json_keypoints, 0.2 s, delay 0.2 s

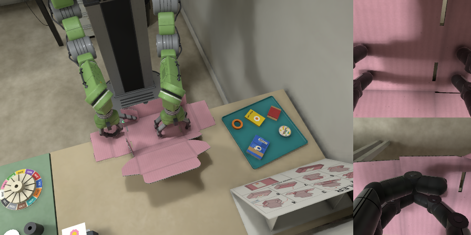R 482 -162 799, 0 -4 -100, -3 100 -4, 68, tips 18 22 112, 18 107 125, -18 7 144, -18 -4 144. L 542 86 797, 1 0 -100, -3 100 0, 101, tips 18 58 146, 18 -59 146, -18 -58 146, -18 59 146. Base. Camera 1039 -62 1826, -46 15 -88, 30 95 1
{"right": {"points": [481.4, -157.4, 918.9, 483.2, -206.0, 800.7, 480.6, -117.8, 797.3], "thumb": [18.4, 22.3, 111.9], "index": [18.4, 106.6, 125.3], "middle": [-18.4, 7.2, 144.5], "ring": [-18.4, -3.9, 144.3]}, "left": {"points": [540.6, 86.3, 916.5, 540.3, 146.5, 796.4, 543.3, 25.6, 796.7], "thumb": [18.4, 58.0, 146.4], "index": [18.4, -58.9, 146.2], "middle": [-18.4, -58.0, 146.4], "ring": [-18.4, 58.8, 146.3]}, "base": [0.0, 0.0, 0.000]}

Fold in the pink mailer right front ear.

{"right": {"points": [502.3, -193.0, 932.6, 503.9, -241.7, 814.2, 501.2, -152.6, 811.1], "thumb": [18.4, 22.3, 110.9], "index": [18.4, 107.2, 124.7], "middle": [-18.4, -3.9, 139.0], "ring": [-18.4, 9.1, 137.4]}, "left": {"points": [538.4, 86.2, 906.0, 537.2, 139.1, 786.0, 539.3, 33.0, 786.1], "thumb": [18.4, 57.6, 146.5], "index": [18.4, -52.8, 148.3], "middle": [-18.4, -57.5, 146.5], "ring": [-18.4, 46.1, 148.2]}}
